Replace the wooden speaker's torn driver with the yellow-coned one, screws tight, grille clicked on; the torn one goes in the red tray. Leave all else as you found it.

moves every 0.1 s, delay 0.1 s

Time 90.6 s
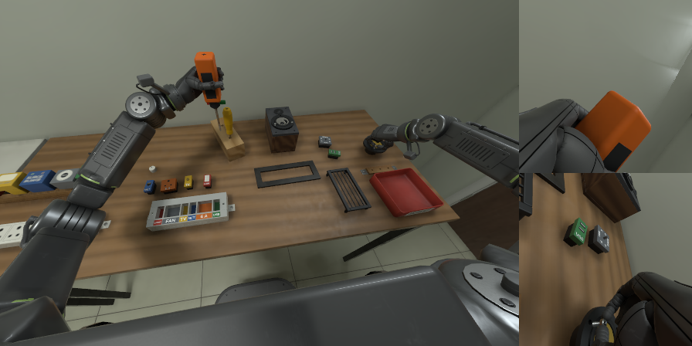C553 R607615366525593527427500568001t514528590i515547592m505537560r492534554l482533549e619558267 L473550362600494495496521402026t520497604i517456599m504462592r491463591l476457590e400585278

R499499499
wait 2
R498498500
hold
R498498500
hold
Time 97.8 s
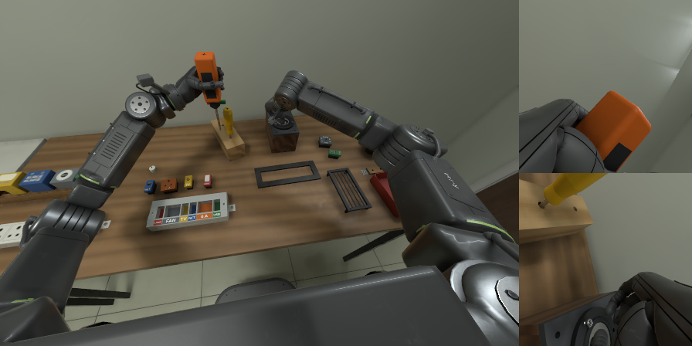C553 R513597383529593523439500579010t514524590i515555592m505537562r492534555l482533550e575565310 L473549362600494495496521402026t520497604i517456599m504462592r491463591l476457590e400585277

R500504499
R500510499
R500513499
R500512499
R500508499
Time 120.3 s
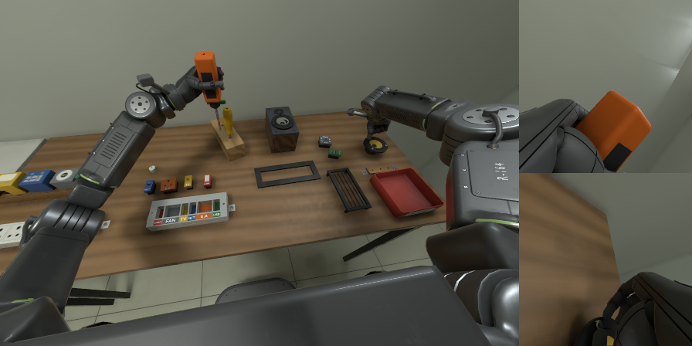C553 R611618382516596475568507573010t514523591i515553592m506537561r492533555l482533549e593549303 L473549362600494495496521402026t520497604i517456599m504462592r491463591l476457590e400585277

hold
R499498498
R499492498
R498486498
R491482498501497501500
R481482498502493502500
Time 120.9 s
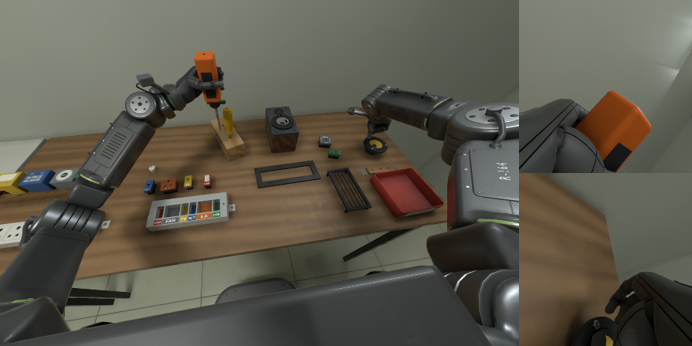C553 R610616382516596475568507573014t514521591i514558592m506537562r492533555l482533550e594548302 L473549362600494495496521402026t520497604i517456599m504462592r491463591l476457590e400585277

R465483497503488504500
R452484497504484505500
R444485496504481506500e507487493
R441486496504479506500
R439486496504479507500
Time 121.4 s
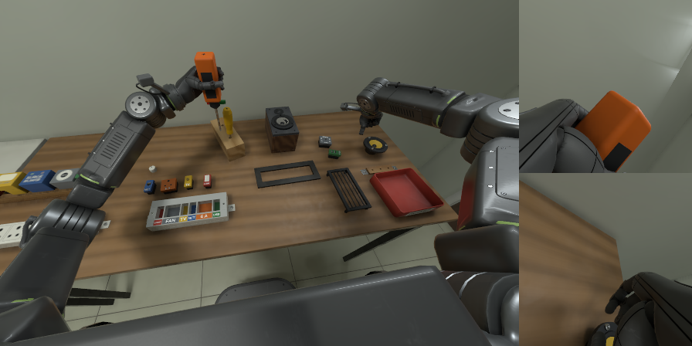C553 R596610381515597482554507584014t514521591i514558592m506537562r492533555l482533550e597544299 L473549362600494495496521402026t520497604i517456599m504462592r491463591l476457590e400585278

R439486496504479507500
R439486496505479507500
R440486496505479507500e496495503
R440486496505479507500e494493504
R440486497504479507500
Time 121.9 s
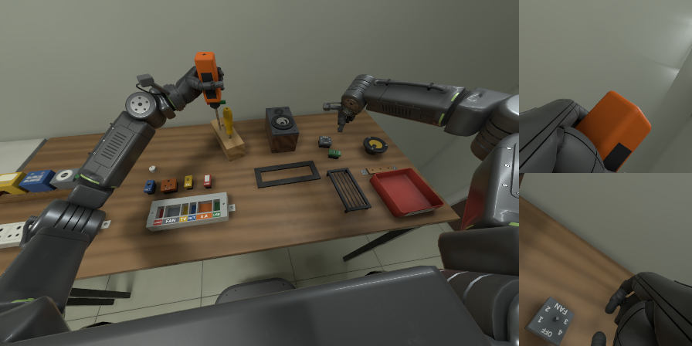C553 R568604381509599494523504597014t514521591i514558592m506537562r492533555l482533550e598540298 L473549362600494495496521402026t520497604i517456599m504462592r491463591l476457590e400585278

R440487497504479507500
R440487497504479507500
R441487497505479507500
R441486496505479507500
R442487496505479507500e484497511
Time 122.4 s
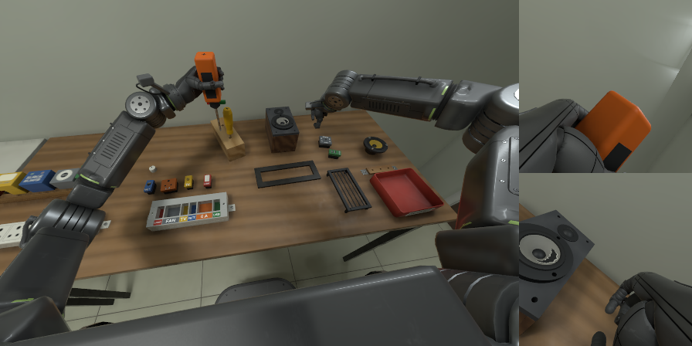C553 R543599381501600502492498600014t514521591i514558592m506537562r492533555l482533550e594539301 L473549362600494495496521402026t520497604i517456599m504462592r491463591l476457590e400585278

R445489496505480506500
R457497497504484505500
R470504498502489504500
R484507498
hold
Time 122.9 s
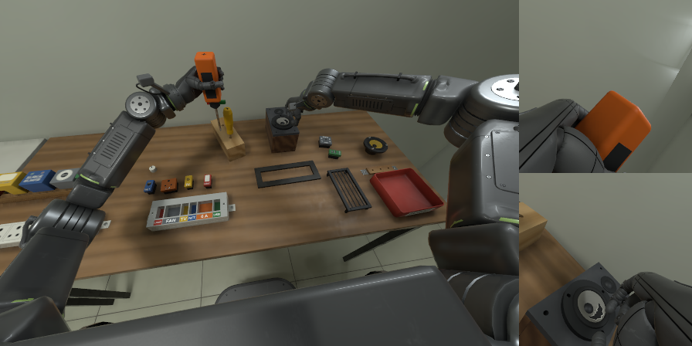C553 R524596380493600506470492595014t514521591i514558592m506537562r492533555l482533550e589539304 L473549362600494495496521402026t520497604i517456599m504462592r491463591l476457590e400585278

hold
R500499499501500500500
hold
hold
hold
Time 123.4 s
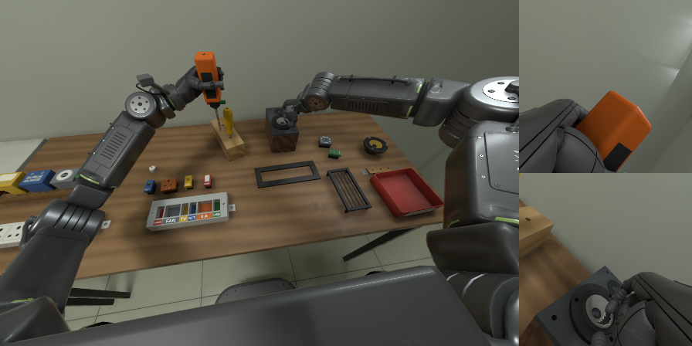C553 R523598380492599506468491594014t514521591i514558592m506537562r492533555l482533550e588540305 L473549362600494495496521402026t520497604i517456599m504462592r491463591l476457590e400585278

R500505499
R500510499
R499513499
R499512499
R500510498
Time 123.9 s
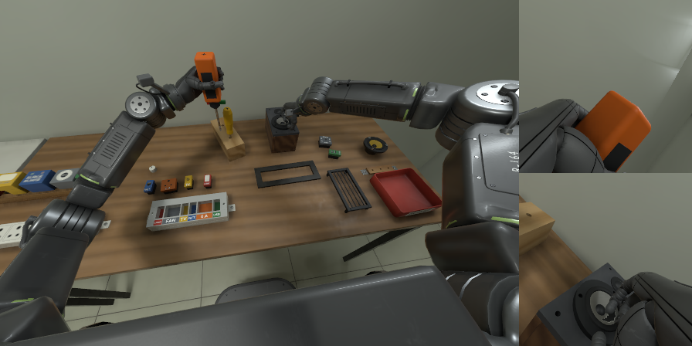C553 R522602380492599507468491594014t514521591i514558592m506537562r492533555l482533550e588542305 L473549362600494495496521402026t520497604i517456599m504462592r491463591l476457590e400585277

R500509498
hold
hold
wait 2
Rt500505500i500495500
hold
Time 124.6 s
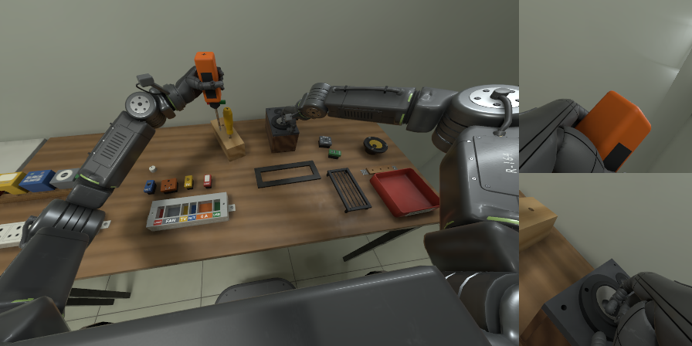C553 R523604380492599507468491594014t514521591i514558592m506537562r492533555l482533550e588543306 L473549362600494495496521402026t520497604i517456599m504462592r491463591l476457590e400585277

Ri500495500
Rt500498500i501495500
Ri501495500
Rt500501499i501496498
Rt501511495i502490494m500500498r500500498l500500498
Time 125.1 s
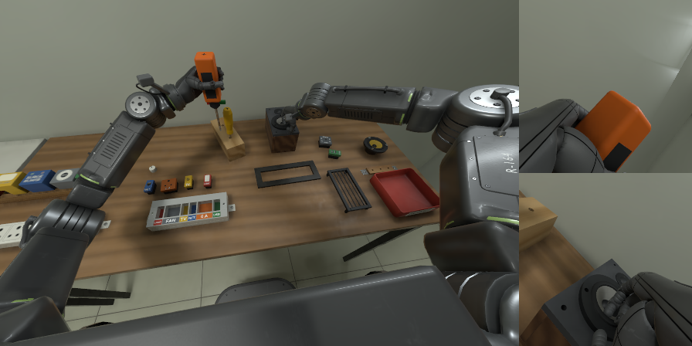C553 R523604380492599507468491594009t514522591i515551592m506537562r492533555l482533550e588543306 L473549362600494495496521402026t520497604i517456599m504462592r491463591l476457590e400585277

Rt502519491i503485489m500500497
Rt502520489i503483488r500500497l501500498
Rt503522488i504481487m500500497l501501498
Rm500500497r500500498
Rr500500498l500500498
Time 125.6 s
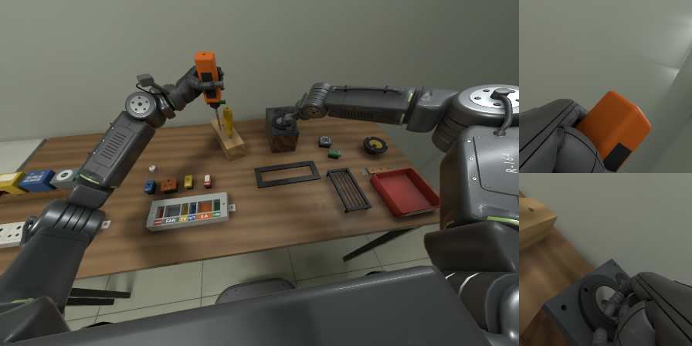C553 R523604380492599507468491594007t515524591i515551592m506537558r492533552l483533547e588543306 L473549362600494495496521402026t520497604i517456599m504462592r491463591l476457590e400585278

R500500499m500500497r500500498l500500498
hold
Rm500500498r500500498l500500498
R500496499503500501500
R500491499505500502500t502521487m500501498r500501498l500501498
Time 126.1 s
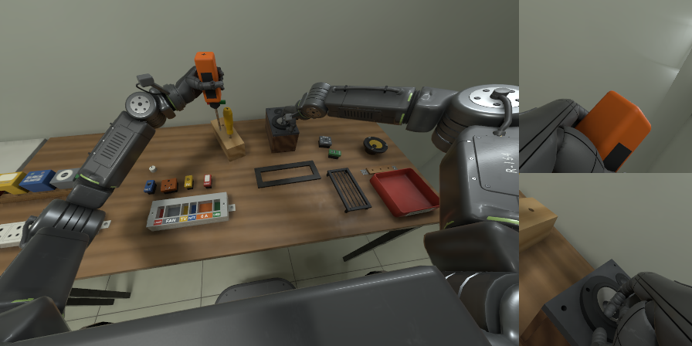C553 R523604380492599507468491594007t515525591i515551592m506537554r492533549l482533544e588543306 L473549362600494495496521402026t520497604i517456599m504462592r491463591l476457590e400585278

R500482499
R500473498503500501500e504488496
R500467498t502520488i505479484r499501499l500501499e502485497
R502465498501500500500e501483497
R511463500
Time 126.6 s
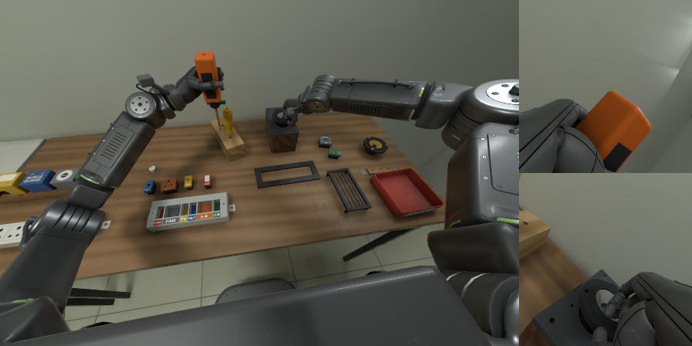C553 R523594380491599511468487594007t515525591i515551593m506538553r492535548l482535543e590539304 L473550362600494495496521402026t520497604i517456599m504462592r491463591l476457590e400585277

R523463501
R538463502
R548464501r500501499
R554469496
R556475490
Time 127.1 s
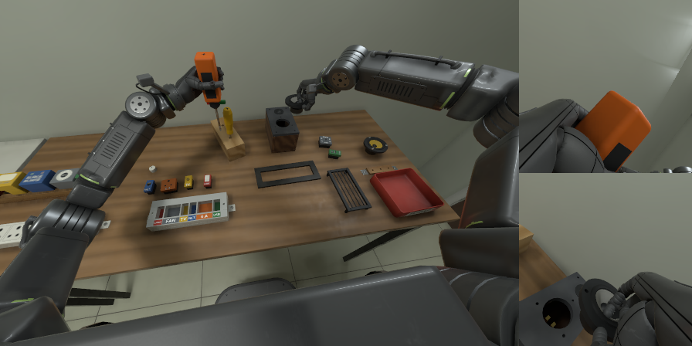C553 R538579381491599511468486594007t515525591i515551593m506538553r491536547l482535542e599535296 L473549362600494495496521402026t520497604i517456599m504462592r491463591l476457590e400585277

R556482482e531504469
R556486476e532505464
R556490471e532508460
R556493467
R556496464
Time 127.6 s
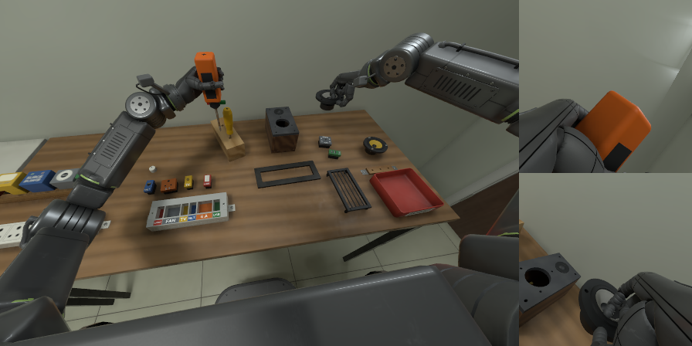C553 R559574373490599512468486594007t515525591i515551593m506538553r491536547l482535542e610537284 L473550362600494495496521402026t520497604i517456599m504462592r491463591l476457590e400585277

R556498463
R556499461
R555499461
R555500461
R554500461
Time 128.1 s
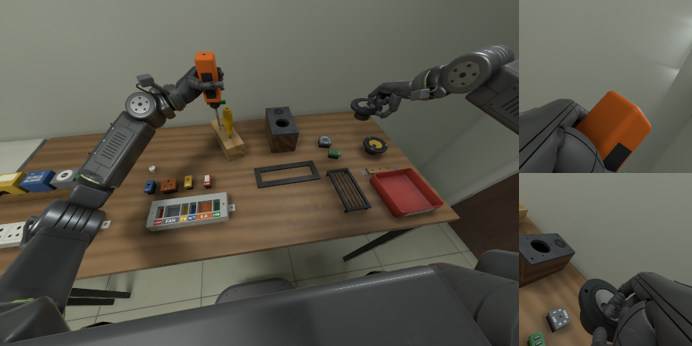C553 R585574356490599512468486594007t515525591i515551593m506538553r491536547l482535542e622547260 L473550362600494495496521402026t520497604i517456599m504462592r491463591l476457590e400585278

R553503460
R551505460
R547510460e502523463
R543514461e500523463
R537521461
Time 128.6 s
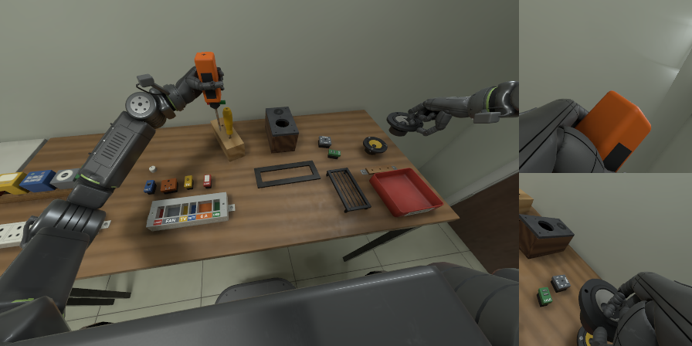C553 R605576341490599512468486594007t515525591i515551593m506538553r491536547l482535542e624554245 L473550362600494495496521402026t520497604i517456599m504462592r491463591l476457590e400585278

R533528460t501520489i505479483
R526535460
R520541459
R515547460e489521462
R511549462e487522464
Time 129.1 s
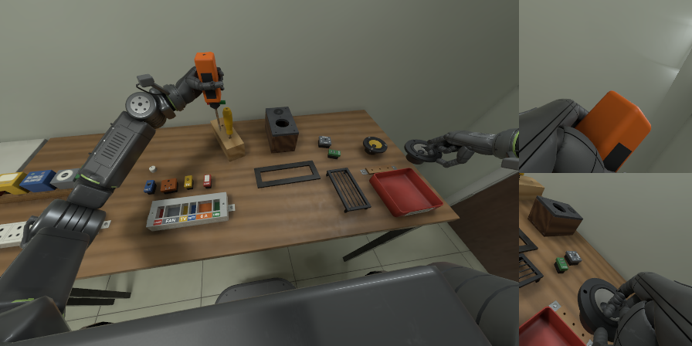C553 R617590325490599512468486594007t514525591i515551593m506538553r491536547l482535542e622564228 L473550362600494495496521402026t520497604i517456599m504462592r491463591l476457590e400585278

R508548468e488519472
R505542477e490514480
R502528486
R501513493
hold
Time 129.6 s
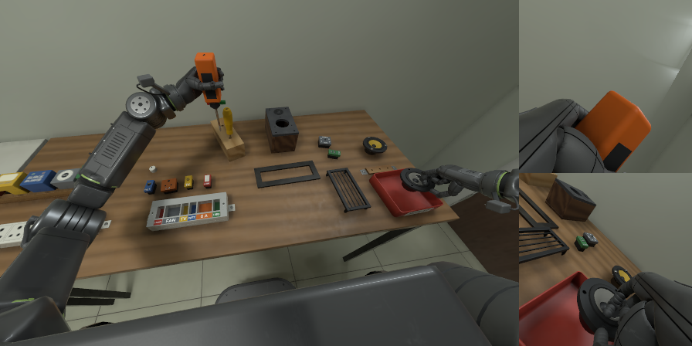C553 R620608315490599511468486594007t514525591i515551593m506538553r491536547l482535542e617571217 L473550362600494495496521402026t520497604i517456599m504462592r491463591l476457590e400585278

hold
hold
R499509499502500502500
R500520499503500504500
R500526499504500505500
R500524498503500504500
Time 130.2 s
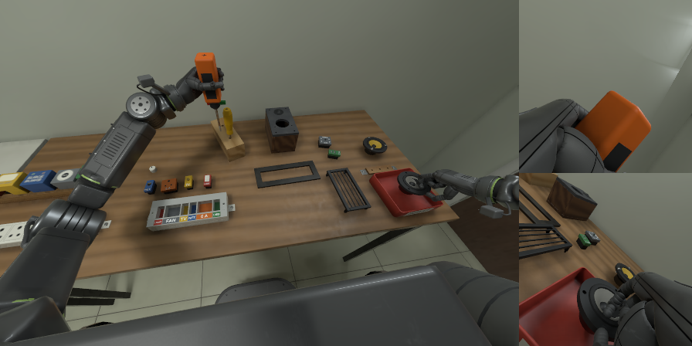C553 R621614315487598514468483593007t514525591i515551593m506538553r491536547l482535542e616574216 L473550362600494495496521402026t520497604i517456599m504462592r491463591l476457590e400585278

R500518498502500503500
R499513498
hold
R499502499
hold
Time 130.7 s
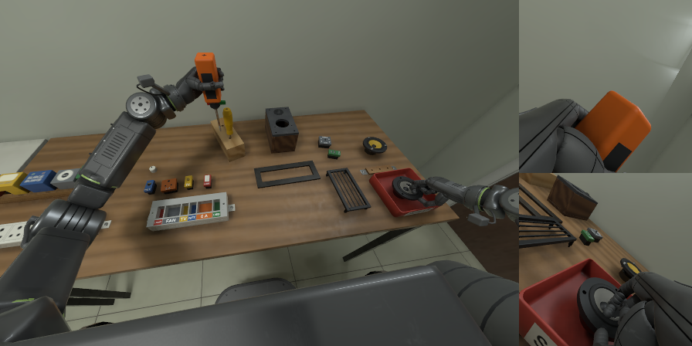C553 R620620315484598515469481593007t514525591i515551593m506538553r491536547l482535542e615576217 L473550362600494495496521402026t520497604i517456599m504462592r491463591l476457590e400585278

hold
R499501499t501511495i502488493
Rt500501500i500499500
Rt500499500i500501500
R500501499t500498500i500502500
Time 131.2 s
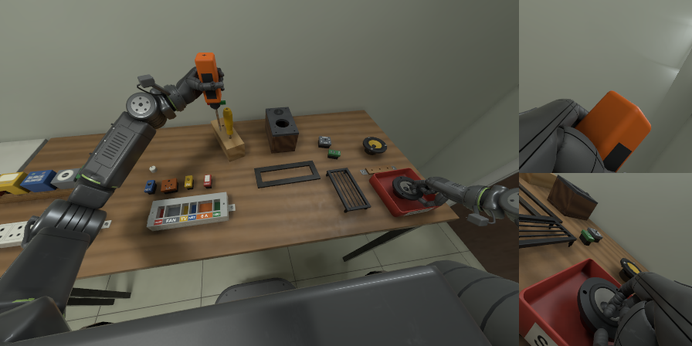C553 R620620315484598515469480593008t513524591i515551593m506538553r491536547l482535542e616576217 L473550362600494495496521402026t520497604i517456599m504462592r491463591l476457590e400585278

Rt500497500i500503500
Rt500497500i500503500
Rt500494500i500507499m500499503r500500502l500498502
Rt500494500i499505499m500499506r500499503l500498504
Rt500495500i499503499m500498506r500498506l500499503
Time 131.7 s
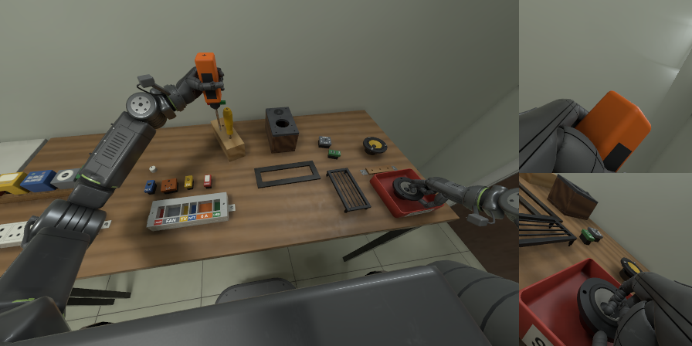C553 R621620315485598515469481593014t514521591i515557592m506537554r492536548l482534543e616576217 L473550362600494495496521402026t520497604i517456599m504462592r491463591l476457590e400585278

Rt500496500m500500505l501499505
R499496499t500498500i500499500m499500504
R499490499r500500502
R499484499r500500502
R499481499t500501500l500500501e501498499
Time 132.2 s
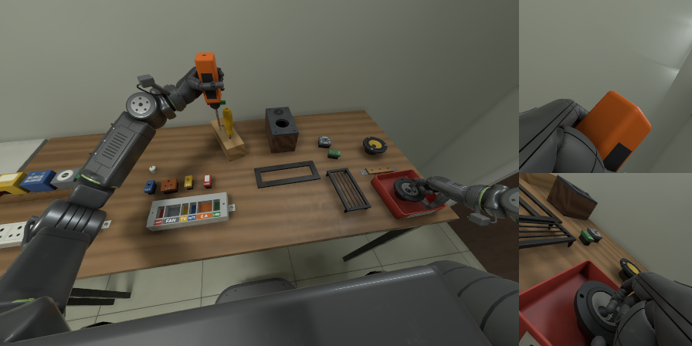C553 R620618315485598515469481593018t514517590i514558592m505536562r492534554l482532549e616575216 L473550362600494495496521402026t520497604i517456599m504462592r491463591l476457590e400585278

R499483505t501504500r500500502
R497486517499500499500l500500501
R496489533498500498500
R494493547497500497500
R494496556497500497500
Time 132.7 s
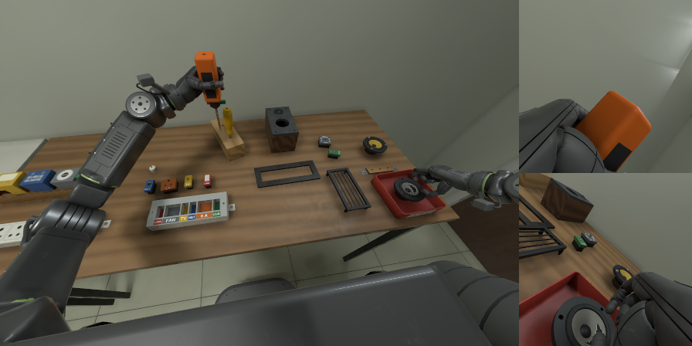C553 R620612324486598513469483593014t514520590i514558592m505536562r492534556l482532550e620570225 L473549362600494495496521402026t520497604i517456599m504462592r491463591l476457590e400585278

R493496560496500497500
R493496561496500496500e509458569
R493496562496500496500e503453574
R494497561496500496500
R493498560497501496500e486466574 Le500500500
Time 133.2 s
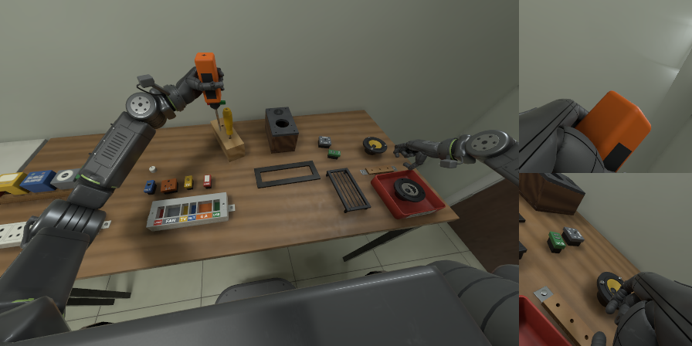C553 R618612347490599507467490594014t514521590i514558592m505536562r492534556l482532550e623558247 L473550362600494495496521402026t520497604i517456599m504462592r491463591l476457590e400585278

R493502552498501497500e482479564
R493509538498500498500e483492549
R495511523e488499533
R498508510500500499500
R499503503
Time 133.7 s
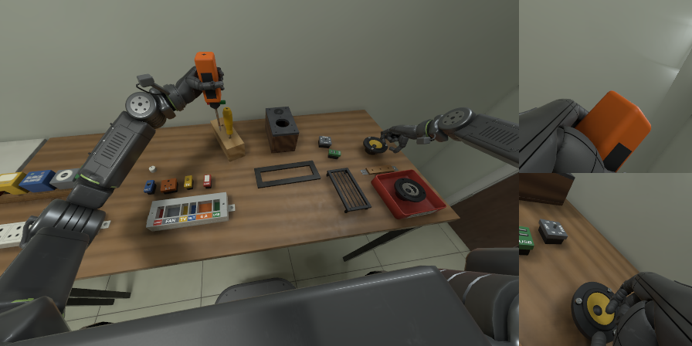C553 R616614365493600503467495594014t514521590i514558592m505536562r492534556l482532550e618549271 L473550362600494495496521402026t520497604i517456599m504462592r491463591l476457590e400585277

hold
hold
hold
R499505499
R498510499
R498512499
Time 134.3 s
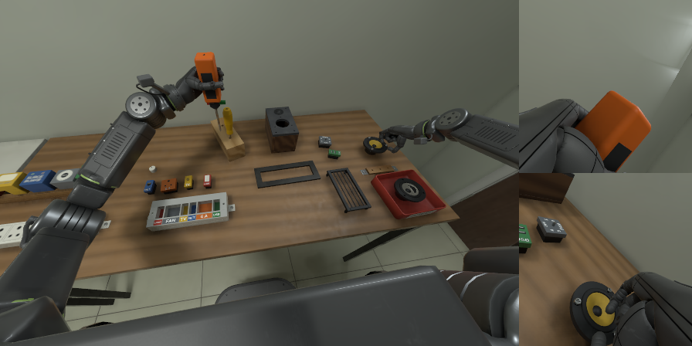C553 R616616365493600503467495594014t514521590i514558592m505536562r492534556l482532550e617549274 L473550362600494495496521402026t520497604i517456599m504462592r491463591l476457590e400585278

R498511499
R499509499
R499508499
R499505499
hold
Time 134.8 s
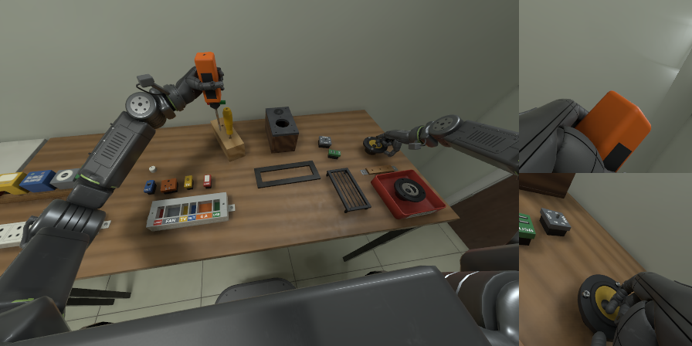C553 R615620366493600503467495594014t514521590i514558592m505536562r492534556l482532550e616551275 L473550362600494495496521402026t520497604i517456599m504462592r491463591l476457590e400585278

hold
hold
Ri500498500
Rt500503500i501495500
Rt500504500
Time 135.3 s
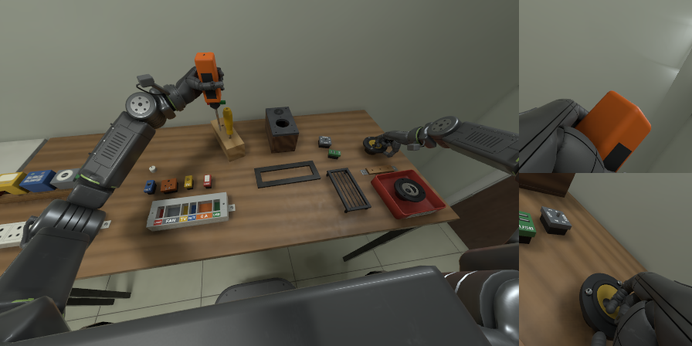C553 R615621366493600503467495594014t515521590i514557591m505536562r492534556l482532550e616551275 L473550362600494495496521402026t520497604i517456599m504462592r491463591l476457590e400585278

Rt500504500i501495500
Rt500503500i500495500
Ri499500500
Rt500504498i500495498r500500499
Rt501512494i502488493m501500498r500500497l500500498
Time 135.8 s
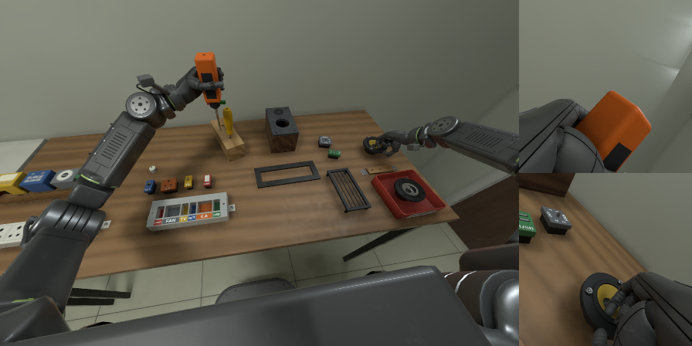C553 R615621366493600503467495594008t514525591i515553591m505536562r492534556l482532550e616551275 L473550362600494495496521402026t520497604i517456599m504462592r491463591l476457590e400585278

Rt502518490i504482488m501500497l501500498
hold
Rt502519490i504480488m500500497r500500498l501501498
Rm500500497r500500498
Rt501519489r500500498l500500498
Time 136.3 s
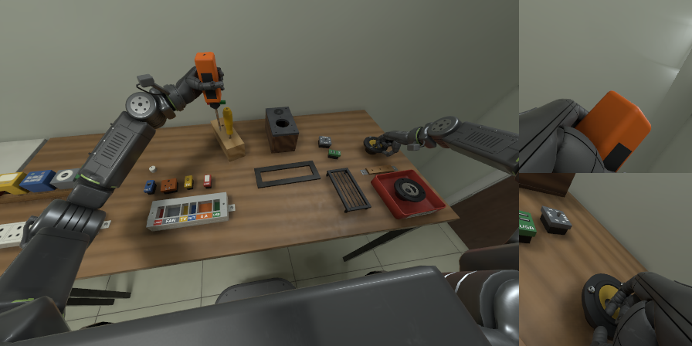C553 R616621366493600503467495594006t516526590i515552591m506536558r492534552l483533547e616551275 L473550362600494495496521402026t520497604i517456599m504462592r491463591l476457590e400585278

Rm500500497r500500498l500500498
hold
R500498498501500500500m500500498r500500498l500500498
R500495498505500501500
R498489498508500502500m500501498r500501498l500501498
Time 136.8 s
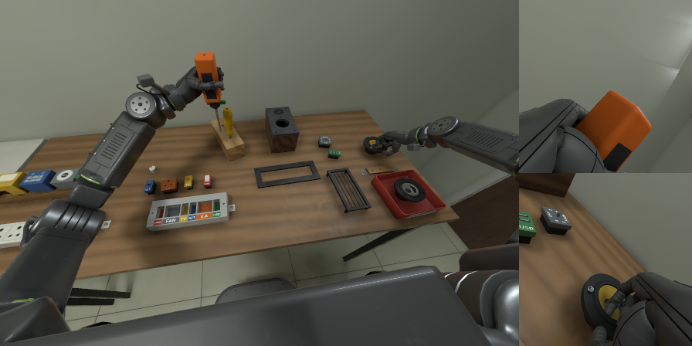C553 R616621366493600503467494594006t516526591i515552592m506536555r492534550l482533545e616551275 L473550362600494495496521402026t520497604i517456599m504462592r491463591l476457590e400585278

R491481499507501503500
R480473501505501502500i504480485
R464468504502502501500
R452466506501502500500r500501499l500501500
R444466507501503500500
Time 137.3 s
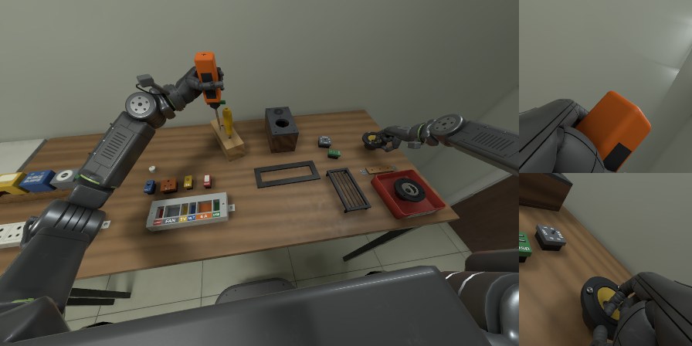C553 R608613367491599511469487594006t516526590i515553593m506537553r492534548l482534543e618549270 L473550362600494495496521402026t520497604i517456599m504462592r491463591l476457590e400585278

R442467507501503500500
R441468507501503500500
R441470507500503501500
R441472506500503501500
R441474507500504501500
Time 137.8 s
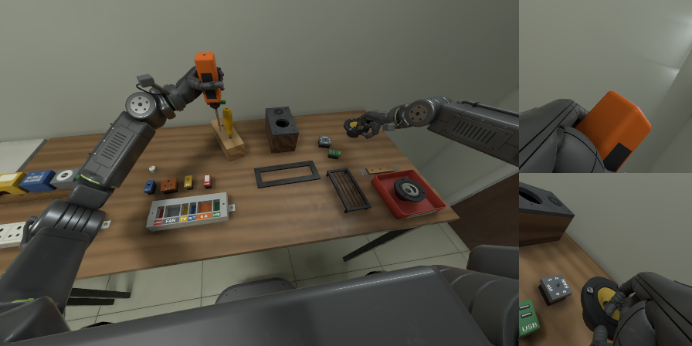C553 R586601370492599512473486595006t516526590i515553593m506537553r492535547l482535543e617545273 L473550362600494495496521402026t520497604i517456599m504462592r491463591l476457590e400585278

R440476507
R439478507501503500500t501518490i505479484r499501500
R438482507501503500500
R437484507501504501500e472482534
R436488507500504501500
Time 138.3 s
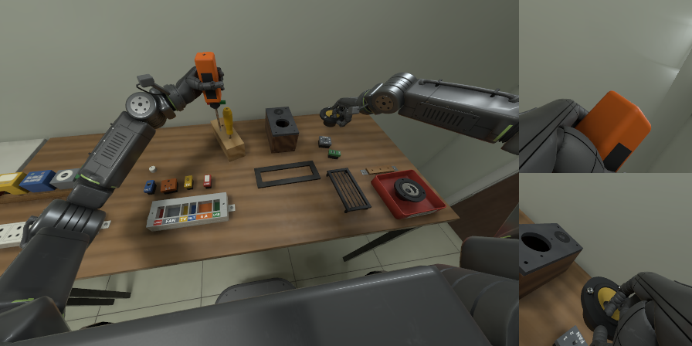C553 R561592374492599512477486596006t516526590i515553593m506537553r491536547l482535543e611540283 L473550362600494495496521402026t520497604i517456599m504462592r491463591l476457590e400585278

R436489507500504501500
R435491508501503500500
R437493507501503500500
R442496506501503500500e458491531
R452501505
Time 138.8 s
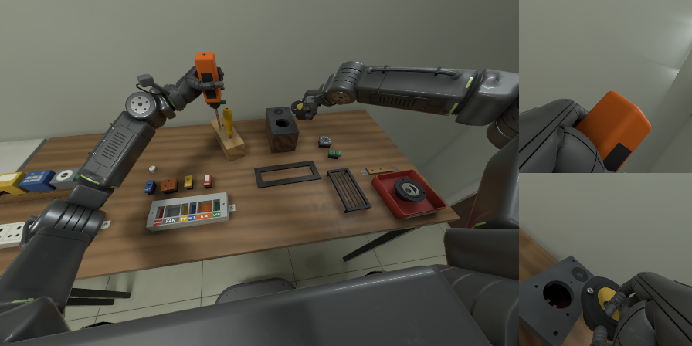C553 R532588378492599512483486598006t516526591i515552593m506537553r491536547l482535543e593533300 L473550362600494495496521402026t520497604i517456599m504462592r491463591l476457590e400585277

R468509503
R483514501
R494511499t500518490i505479483
hold
R500500498500501500500
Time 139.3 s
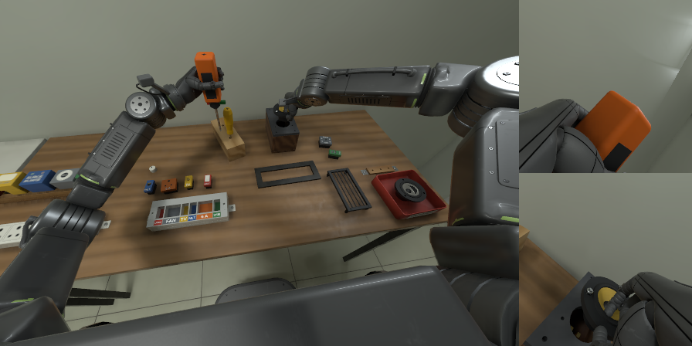C553 R521592380493599513484486598006t515526591i515552593m506537553r491536547l482535543e587534305 L473550362600494495496521402026t520497604i517456599m504462592r491463591l476457590e400585277

hold
hold
R501500499500495501500
R502503499500490503500
R504505498499487504500
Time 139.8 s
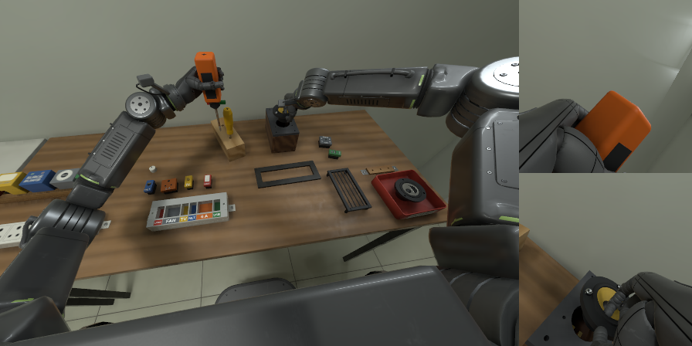C553 R521592380492599512483487598006t515526591i515552593m506537553r491536547l482535543e587534305 L473550362600494495496521402026t520497604i517456599m504462592r491463591l476457590e400585277

R504506498499487504500
R503508498499490503500
R501512499
R500515499
R500515498
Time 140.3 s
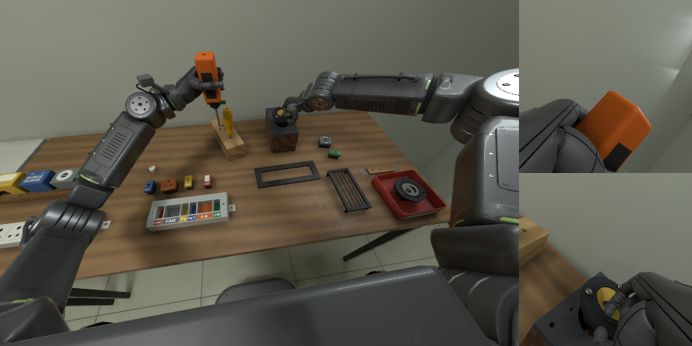C553 R522596380486599509469487594006t515526591i515552593m506537553r491536547l482535543e590538304 L473550362600494495496521402026t520497604i517456599m504462592r491463591l476457590e400585277

R500510498
hold
hold
hold
R499502499501502500500e495498503
